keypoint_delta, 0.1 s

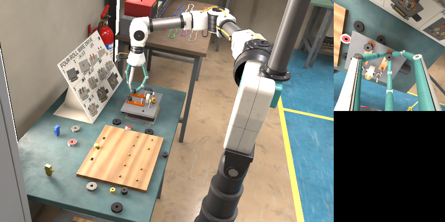R -58 820 1324, -1 100 0, 26 1 97, 18, tips 0 -16 199, 13 8 199, -13 9 200. Camera 918, 7 57 82, 99 -12 0

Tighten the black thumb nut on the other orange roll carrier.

R499499500494501520508501477t500515495i479487491m521486491
